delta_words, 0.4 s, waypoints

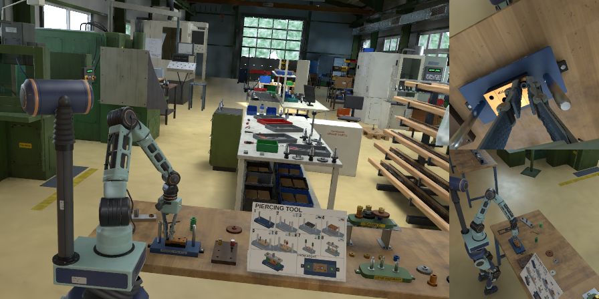R -195 830 1698, 0 100 0, -97 0 24, 12. Base. Camera 906, 2 23 97, 100 -8 0

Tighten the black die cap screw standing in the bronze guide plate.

R up 3 cw 14 close 12 B500500500
